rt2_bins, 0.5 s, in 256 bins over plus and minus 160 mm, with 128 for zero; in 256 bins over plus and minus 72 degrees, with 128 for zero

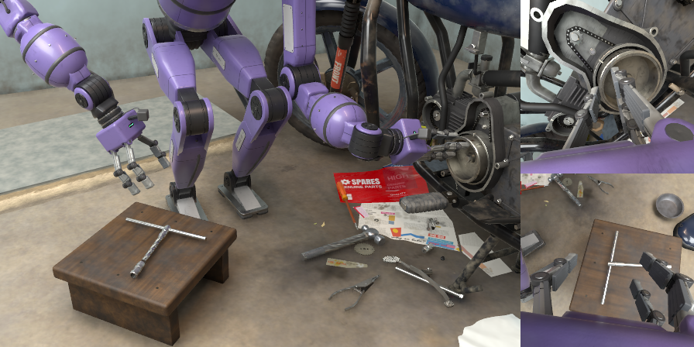R 267 -243 310, 34 44 -83, 70 -71 -9, 102. L 541 448 390, 7 98 -17, 76 -16 -63, 26. Camera 1525 -490 998, -81 35 -48, 39 92 0

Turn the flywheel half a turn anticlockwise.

0 128 128 128 128 128 128 51 121 128 110 121 74 141 255
